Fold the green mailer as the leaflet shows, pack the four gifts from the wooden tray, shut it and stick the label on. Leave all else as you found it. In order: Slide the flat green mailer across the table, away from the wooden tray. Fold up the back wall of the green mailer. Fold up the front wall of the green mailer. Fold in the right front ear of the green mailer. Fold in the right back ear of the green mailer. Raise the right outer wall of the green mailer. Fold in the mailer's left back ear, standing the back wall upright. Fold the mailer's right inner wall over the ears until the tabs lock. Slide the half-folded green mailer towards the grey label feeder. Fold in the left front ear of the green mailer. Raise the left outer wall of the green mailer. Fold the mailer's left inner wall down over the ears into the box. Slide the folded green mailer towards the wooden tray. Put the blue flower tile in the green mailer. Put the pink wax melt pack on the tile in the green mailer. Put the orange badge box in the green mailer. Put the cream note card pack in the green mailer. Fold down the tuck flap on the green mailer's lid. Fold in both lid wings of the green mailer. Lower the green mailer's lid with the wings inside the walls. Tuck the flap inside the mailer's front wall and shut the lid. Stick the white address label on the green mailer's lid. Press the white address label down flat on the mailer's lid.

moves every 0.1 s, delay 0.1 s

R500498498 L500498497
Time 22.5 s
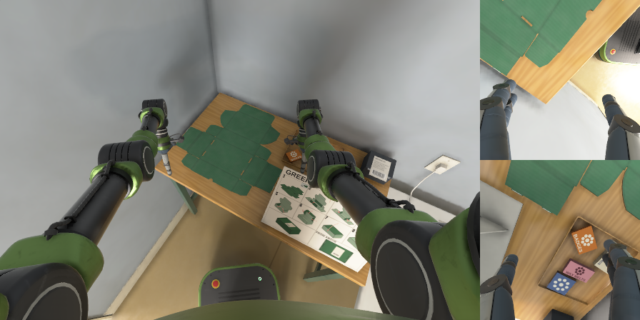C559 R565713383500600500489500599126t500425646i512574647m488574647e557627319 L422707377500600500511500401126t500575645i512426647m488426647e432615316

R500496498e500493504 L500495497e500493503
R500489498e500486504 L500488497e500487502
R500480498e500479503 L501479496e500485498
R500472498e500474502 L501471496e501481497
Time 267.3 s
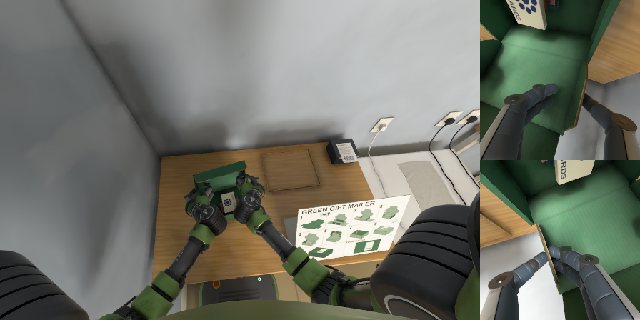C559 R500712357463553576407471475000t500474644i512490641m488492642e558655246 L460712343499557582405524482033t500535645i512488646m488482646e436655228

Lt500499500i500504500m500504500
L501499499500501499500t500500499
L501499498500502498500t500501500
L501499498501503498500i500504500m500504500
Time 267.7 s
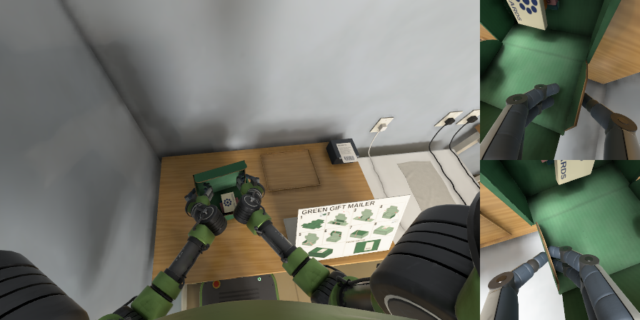C559 R500712357463553576407471475000t500474644i512490641m488492642e558655246 L460712343499557582405525482031t500536645i512491646m488485646e435654227

L500499498501503498500i500504500m500504500
L500499498501503498500t500499500m500504500
L500499498500503498500t500499500m500504500
L500499498500503498500m500504500
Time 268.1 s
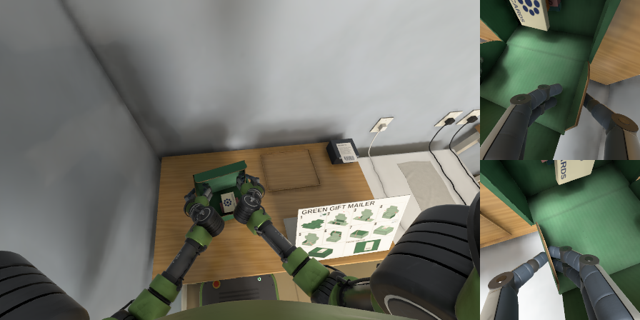C559 R500712357463553576407471475000t500474644i512490641m488492642e558655246 L460711342503556583405527486028t500537646i512495646m488489646e435654226

L501499498501503498500m500504500
L501499498501503498500t500500499m500505500
L501499499501503499500t500498500m500501500
Lt500491499i500505498m500504498
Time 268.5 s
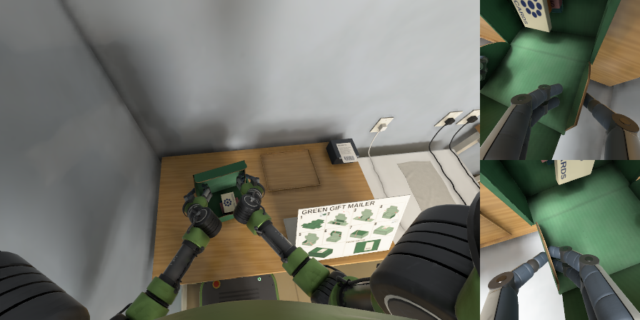C559 R500712357463553576407471475000t500474644i512490641m488492642e558655246 L460711342508556583405529489027t500539645i512495646m488494647e434654224

Lt500483497i500510496m500508496
Lt500478495i500513494m500511494
Ri500496498
L501499499t500485496i500509497m500509497
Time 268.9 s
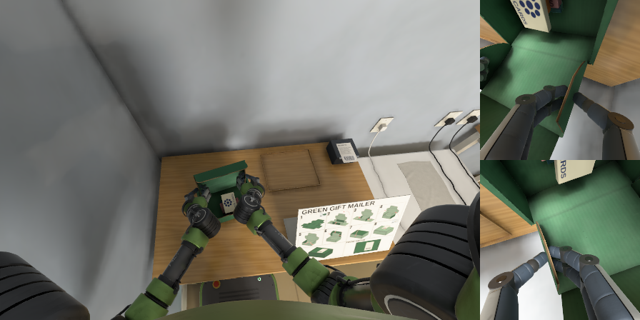C559 R500712357463553576407471475000t500474644i512490642m488492642e558655246 L460711342509556583405529490009t500528644i512503643m488500643e434654223

Li500509497
Lt500488497m500506499
Lt500487497m500507498
Lt500486496
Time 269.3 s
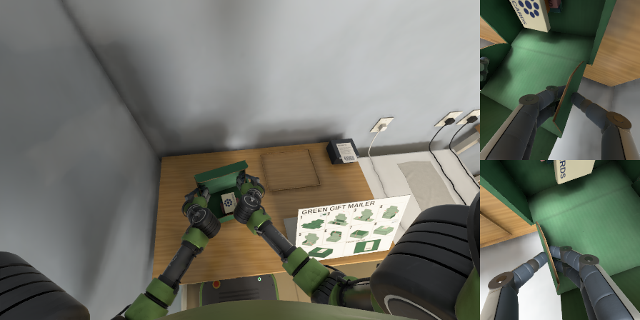C559 R500712357463553576407472475000t500474644i512491642m488492642e558655246 L460711342508556583405529490001t500524643i512507643m488505642e434654223

Lm500507497
Lt500485495i500508495m500508496
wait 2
R499499500500502500500 L499499504500502499500
R498499501500505500500 L496499509500505499500
R496499502500507501500 L494499512500507500500
R496500503500507501500i500495496 L493498514501507500500
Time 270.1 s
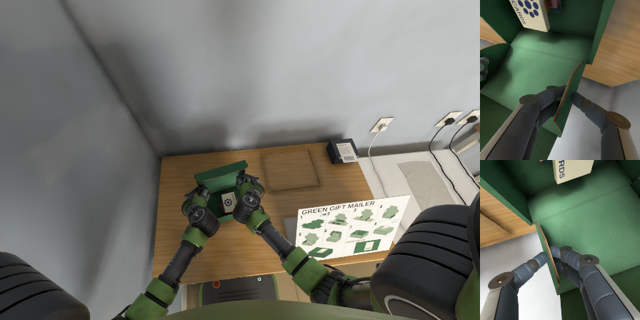C559 R500712357465554577407472477000t500474644i512491642m488492642e558655247 L459712343510556582405529492000t500523644i512507643m488506643e435654223

R495500503500507501500 L493498514501507500500
R496500502500507500500 L493498514500507500500
R495499502500507500500 L493498514500507500500
R496499502500507500500 L493498514500507500500i500507496m500509495
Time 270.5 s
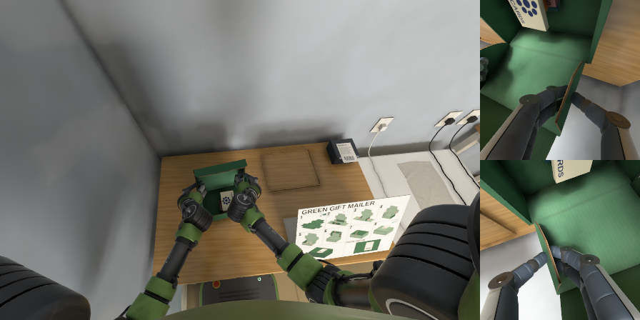C559 R499712358470553579406471484000t500474644i512491642m488492642e555656250 L457712347516556581404529499000t500523644i512507643m488506643e437654223

R495500502500507501500 L493498513501507500500
R496500502500507501500 L494499512501507500500
R497500501 L496499508
L498499504500503500500
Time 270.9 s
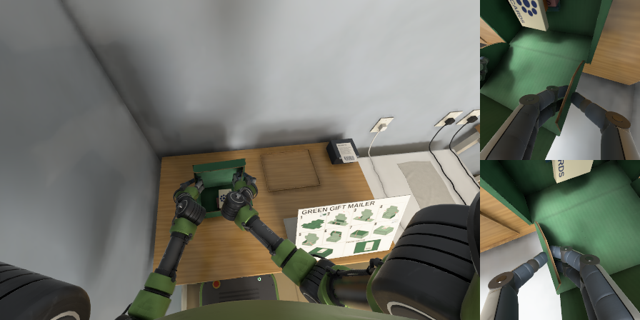C559 R498712360478553582404471493000t500474644i512491642m488492642e552656253 L455711352524556580405529508000t500523644i512507643m488506643e440654225

L500498501
hold
hold
Lt500486496i500506497m500510494
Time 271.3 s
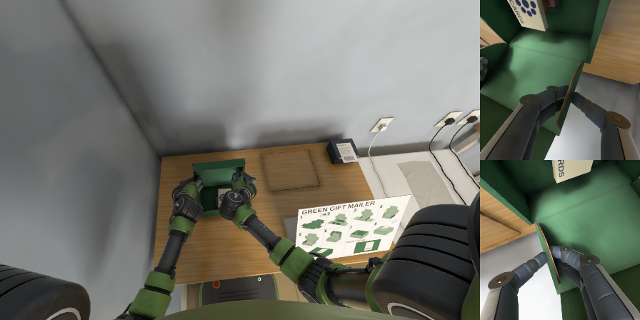C559 R498712360480553582404471495000t500474644i512491642m488492642e551656254 L454711354526556579405529510000t500523644i512508643m488506643e440654226

R500501497501497500500 L502500498501497500500
R500503494503493500500 L505503496503493500500
R502507489506491501500 L507506491506491500500
R502511483509493502500 L507510484510493500500
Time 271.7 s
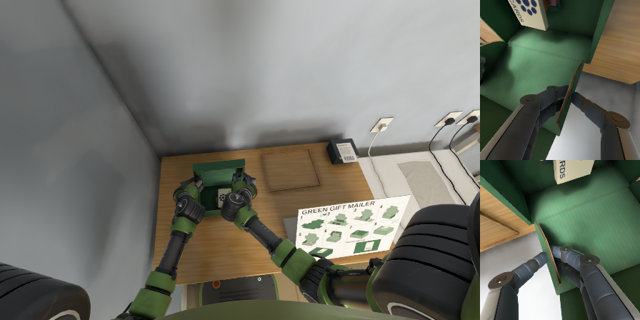C559 R498712359478553582404472492000t500474644i512491642m488492642e552656253 L454712353523555580405529507000t500523644i512508643m488506643e440654226

R503516478512496502500 L506514478512497501500
R503520477513498502500 L505518476514499501500
R503523478514499502500 L504521477514500502500
R503525480514500502500 L503524478514500501500
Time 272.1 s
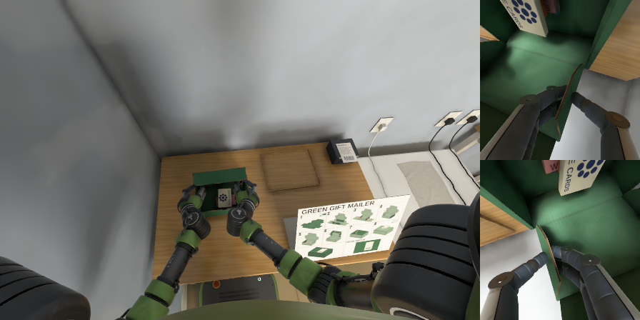C559 R498717353472540587405472483000t500474644i512492642m488491642e557656250 L456716348517543589404527505000t500523644i512507644m488506643e437654223

R504527483514500502500i500493495 L502526481514501501500
R505528486514499502500 L502528483514501501500
R504524490511499502500 L502524487512501501500i500508495m500510494
R503515495 L502516492
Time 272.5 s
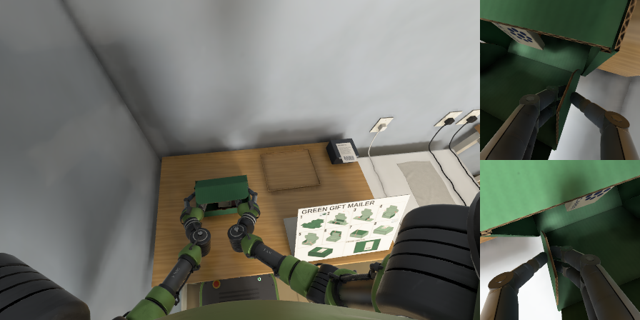C559 R500724348472526592406474479000t500474644i512492642m488491641e556656251 L457723343516530594403524509000t500522644i512506644m488506643e435654224

R501507498
hold
hold
Ri500493496m500490493
L500500500500500500500
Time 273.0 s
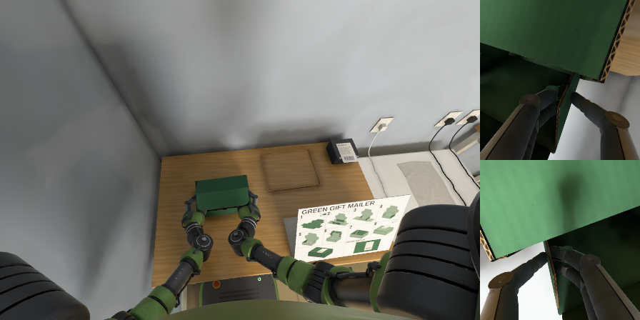C559 R500727347471520594406474477000t500474644i512491642m488491641e554656253 L457726341516523596403523511000t500522644i512506644m488506643e436654226

Lt500488496i500509494m500511493
hold
hold
L500500500500500500500
hold
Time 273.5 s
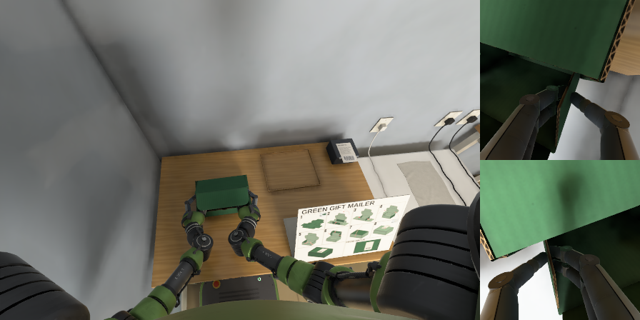C559 R500727347471520594406474477000t500474644i512491642m488491641e554656253 L457726341516523596403523511000t500522643i512506644m488506643e436654226

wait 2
Lt500489497
Ri500493495m500490494 Lt500495498i500504497m500505497
Lt500501500i500499500m500499500
Lt500502500i500498500m500498500
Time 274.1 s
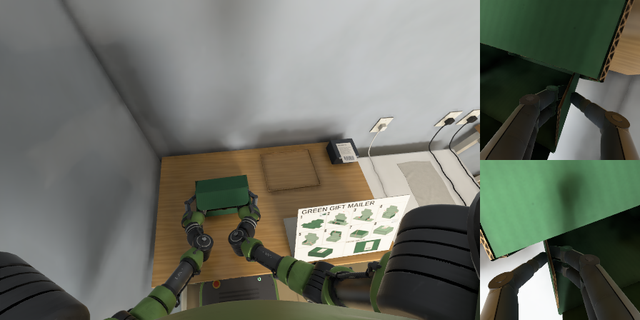C559 R500727347471520594406474477000t500474644i512491642m488491641e554656253 L457726341516523596403522511000t500522644i512506644m488506643e436654226

Lt500502500i500497500m500497500
Lt500503500i500496500m500496500
Lt500507501i500486502m500487502
Lt500509502i500477503m500479503
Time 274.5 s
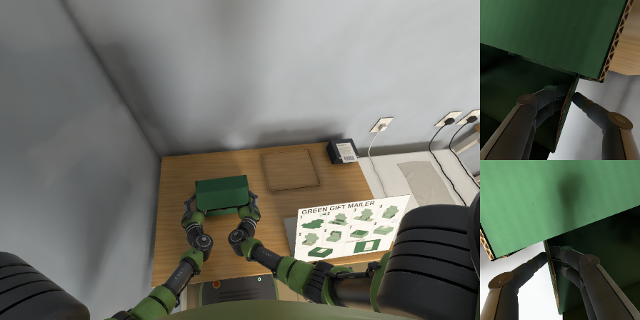C559 R500727347471520594406474477000t500474644i512491642m488491641e554656253 L457726341516523596403523511007t500527644i512503644m488502643e436654226

Lt500509502m500480503
Rm500491495 Lt500507501i500485501m500486502
Lt500500501
R500501500 Lt500495500m500496500
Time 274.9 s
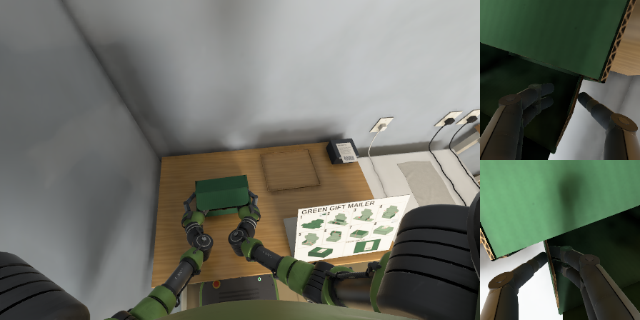C559 R500727346471520594406474477000t500474644i512491642m488491641e553656253 L457726341516523596403523511038t500537646i512482646m488482646e435654226

Lt500492500m500498500
Lt500492499
Lt500493499
Lt500493499
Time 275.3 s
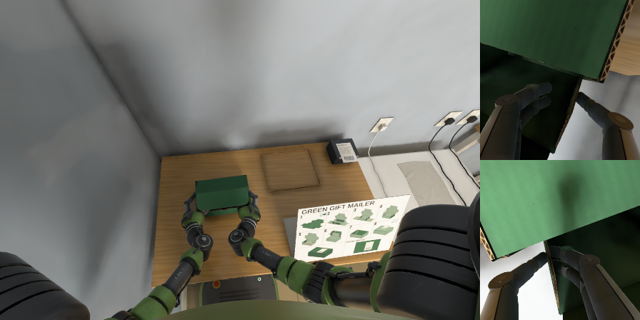C559 R500727346471520594406474477000t500474644i512491642m488491641e554656253 L457726341516523596403523511034t500531646i512479646m488479646e436654226

Lt500493499
Lt500493499
hold
Lt500494499
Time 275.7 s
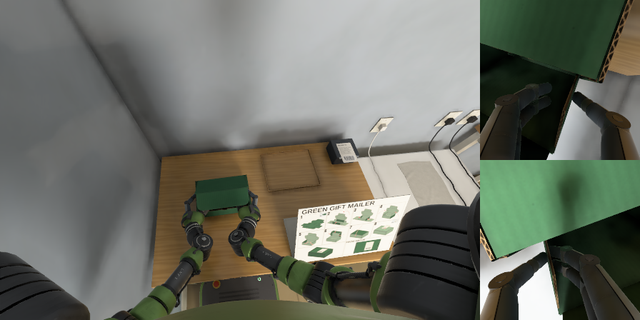C559 R500727346472520594406474477000t500474644i512491642m488491641e554656252 L457726341516523596403523511030t500526645i512479646m488479646e436654226

hold
hold
Lt500496500
hold
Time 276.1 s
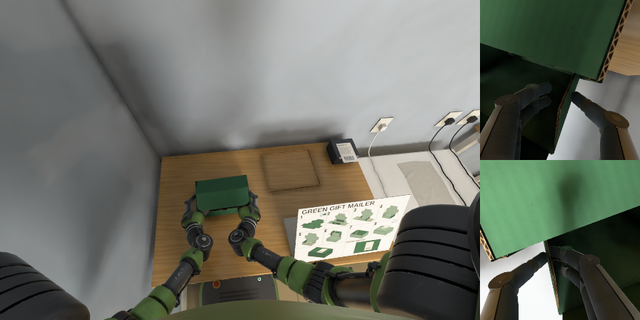C559 R500727346472520594406474477000t500474644i512491642m488491641e554656252 L457726341516523596403523511029t500525645i512479646m488479646e436654226

hold
hold
Ri500492495m500492495 L501499497500501500500t500499499i500498500m500498500
L500500484498507500500t500508499i500490500m500490500
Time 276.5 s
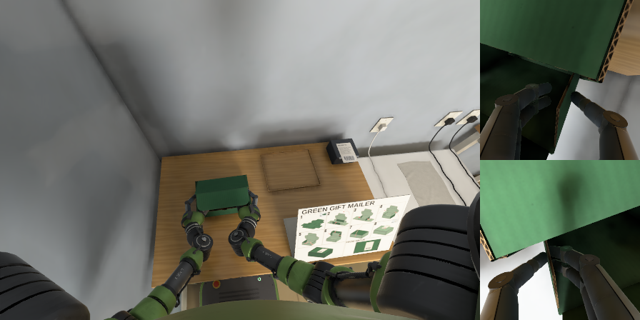C559 R500727346471520594406474477000t500474644i512491642m488491641e554656253 L457726341516523596403523511028t500524646i512479646m488479646e436654226

L499501469496513500500t500511499i500489500m500489500
L496501457496517500500t500511499
L494499454495516499500t500507500
L486496459493508494500t500501500
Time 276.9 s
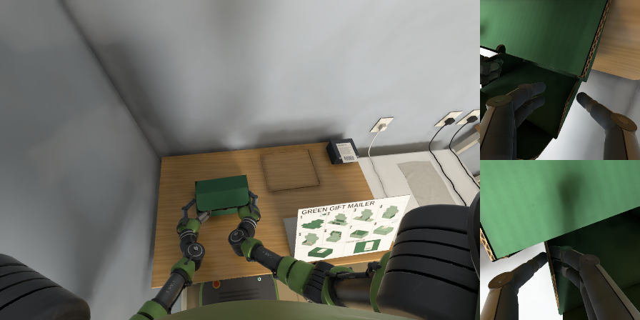C559 R500727346471520594406474477000t500474644i512491642m488491641e553656252 L456727333527526593405523521047t500534645i512470646m488470646e433652217

L478492468490499490500t500497500
L474488478488492487500t500496500
L474486485488488486500
L478484491488486486500
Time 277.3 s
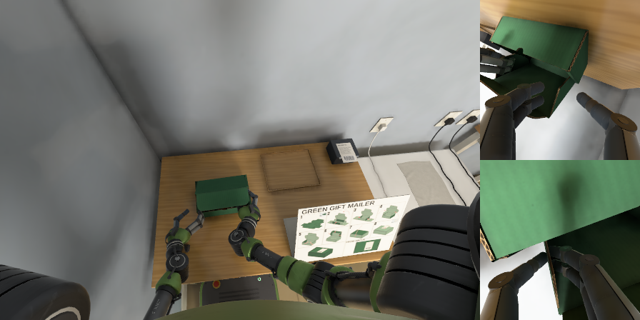C559 R500727347471520594406474477000t500474644i512491642m488491641e554656253 L450725321533533589408534521049t500534645i512468646m488468646e436647202

L483482495488485486500
L489480498487485485500
L494480499487485485500
L498478502487485485500
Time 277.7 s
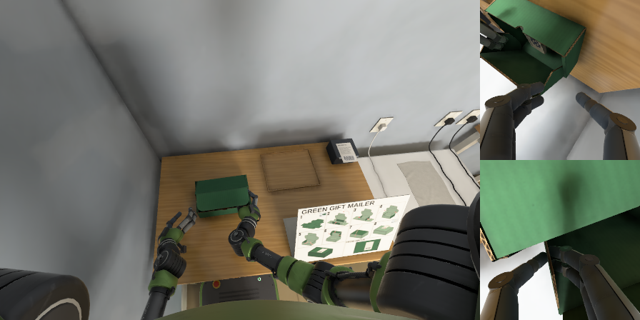C559 R500727347471520594406474477000t500474644i512490642m488491641e553656253 L443718319523541588415552497048t500533645i512468646m488468646e439644195

L501477503487486485500
L503476504487486485500
L504476505487486485500
L506476506487485485500
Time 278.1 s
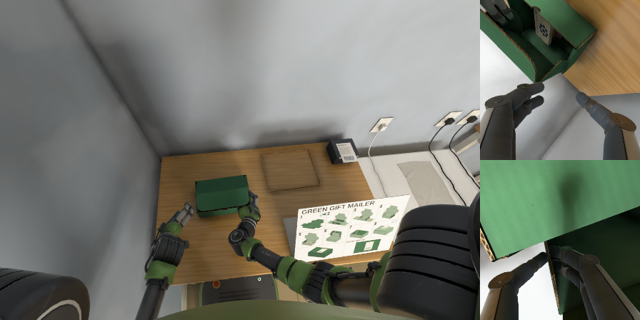C559 R500727347471520594406474477000t500474644i512491642m488491641e553656253 L443711320516551585427564475048t500533645i512468646m488468646e438644195

L508477507487485486500
L511478509487485486500
L514480512487486486500
L520482516487486485500
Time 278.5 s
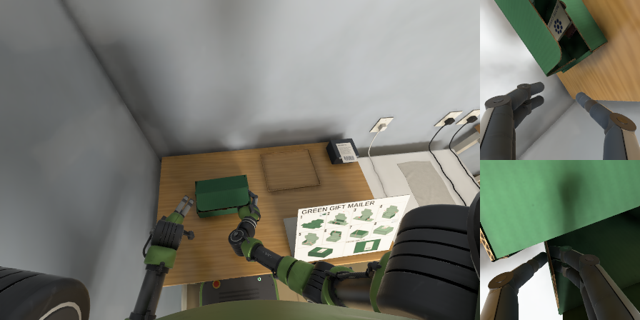C559 R500727347471520594406474477000t500474644i512491642m488491641e553656253 L445703322511561579445570454048t500533645i512468646m488468646e438646200

L527485519487486485500
L534488523486485486500
L539491526486485486500
Ri500491494m500493496 L542492528486485486500
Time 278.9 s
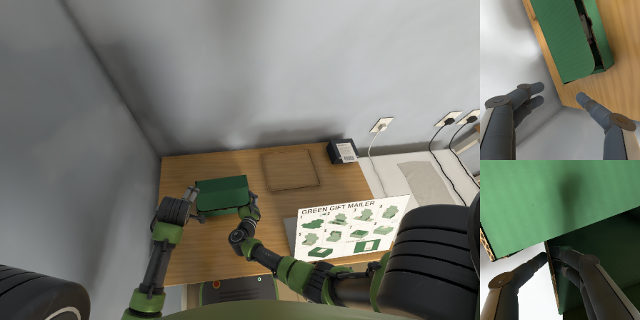C559 R500727347471520594406474477000t500474644i512491642m488491641e553656253 L453699328509569572464569438048t500533645i512468646m488468646e438652214

L542493528487486485500
L541495526487486485500
L540498522487486485500
L538503516487485486500
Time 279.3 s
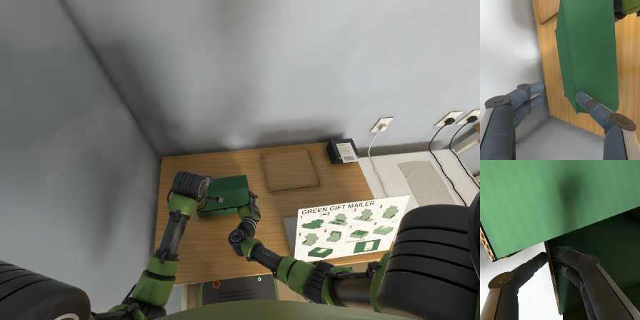C559 R500727346471520594406474477000t500474644i512490642m488491641e553656252 L468697338510579561491561422048t500533645i512468646m488468646e441655233

L534507510488486486500
L523507505491490490500
hold
hold
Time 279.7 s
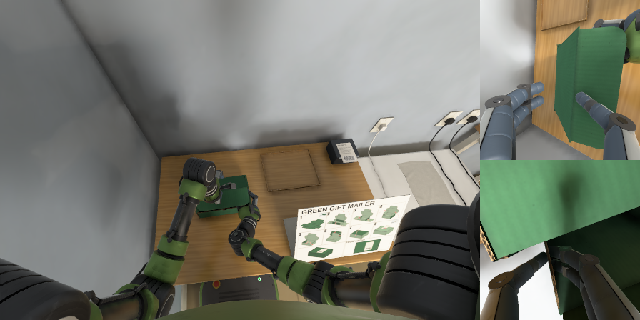C559 R500727346471520594406474477000t500474644i512490642m488491641e553656252 L479699341513584552511551415048t500533645i512468646m488468646e444656245

hold
L500499499
hold
R500499499500500500500
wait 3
R500499499500500500500
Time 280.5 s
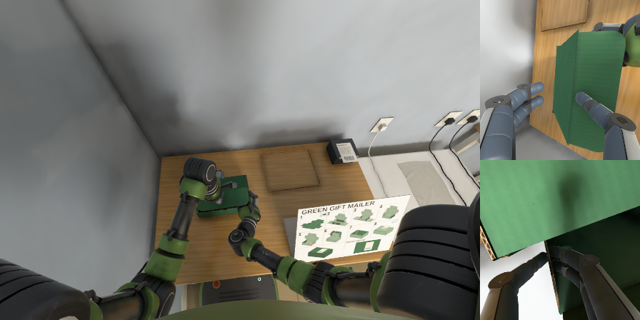C559 R500727346472520594406475477000t500474644i512490642m488491642e553656252 L479699341514585551512550414048t500533645i512468646m488468646e445656246

hold
hold
hold
Rt500508498i500494496m500495497 L500505498
Rt500502499i500498499m500498499 L500510498
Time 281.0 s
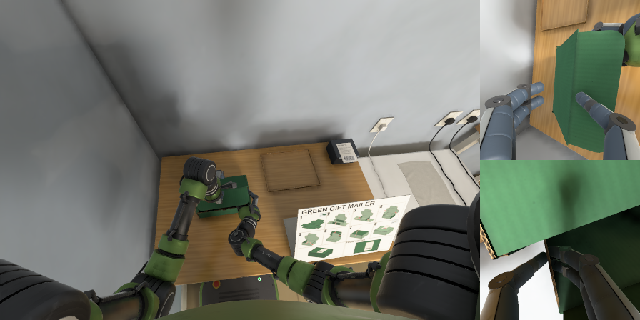C559 R500727346472520594406475477000t500474644i512490641m488491642e554656252 L479699341514585551512550414048t500533645i512468646m488468646e445656246

Rt500499500i500501500m500501500 L500513498
Rt500498500i500503500m500502500 L500513498
Rt500497500i500504500m500504500 L500509498
Rt500496500i500506501m500506501
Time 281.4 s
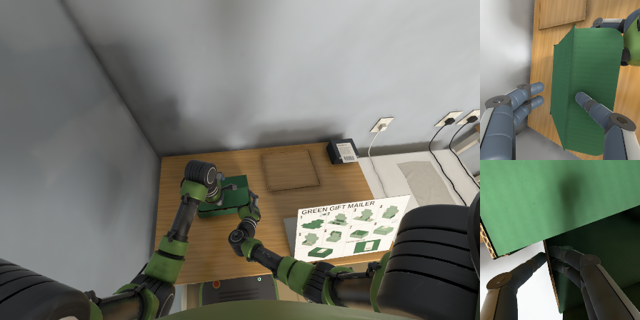C559 R500727346472520594406475477004t500472644i512492641m488492642e554656252 L480703341514585551512550414047t500532645i512468646m488468646e444656245

Rt500493501i500519504m500521503
Rt500493501i500524504m500529503 Lt500502501
Rt500494501i500522504m500531503 Lt500503501
Rt500496501i500514502m500526502 Lt500503502
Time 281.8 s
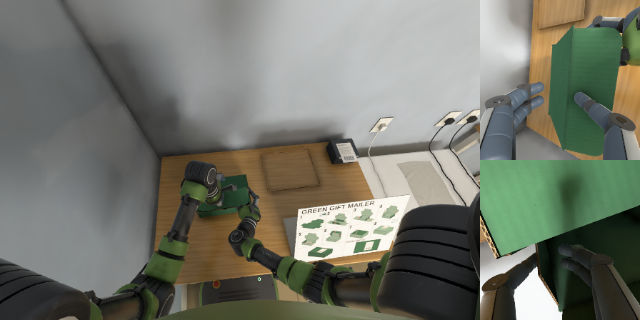C559 R500727346472520594406475477031t500464645i512510645m488513644e553656252 L480704341514585551512550414046t500531645i512468646m488468646e444656245

Rt500507499i500493499m500496500 Lt500504502
Rt500517497i500484496m500480497
Rt500523495i500480494m500472495
Rt500518495m500481495 Lt500504501
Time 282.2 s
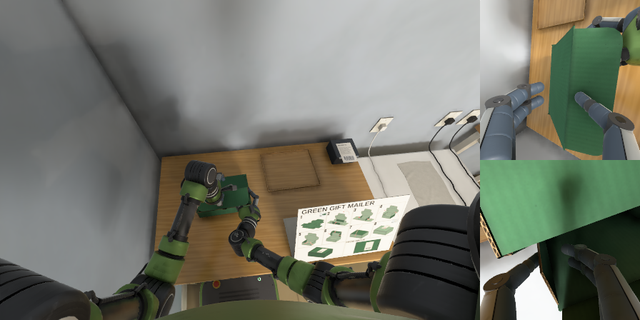C559 R500727346472520594406475477024t500470644i512507644m488514645e553656252 L480704341514585551512550414047t500532646i512468646m488468646e444656246

Rt500513496i500491497m500488497
Rt500504499i500496500m500495500
Rt500500501i500499502m500501503
R501500494t500497502i500501503m500505504
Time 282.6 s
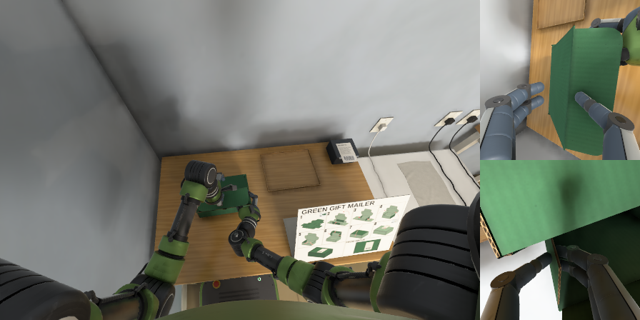C559 R500727346472520594406475477002t500480642i512499642m488500642e553656252 L479704341514585551512549414047t500532646i512468646m488468646e444656245

R505502481499501501500t500496502 Lt500504500
R510503468499502501500i500502502 Lt500504500
R515504458498504500500m500501501
R521502461495505499500t500499501 L500501499
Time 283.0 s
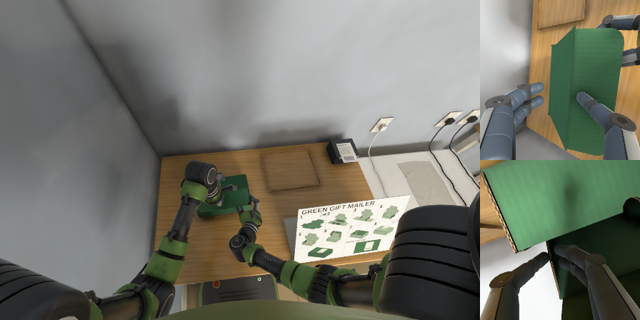C559 R502728340473520594406474479010t500475644i512500645m488504645e556656251 L480704341514585551512550414050t500535646i512468646m488468646e444656245

R527500474489507498500t500503501i500508501m500508501 Lt500501500
R532497488483507497500i500520501m500517501
R531496498481507496500i500519501 Lt500500501
R521497500t500501500
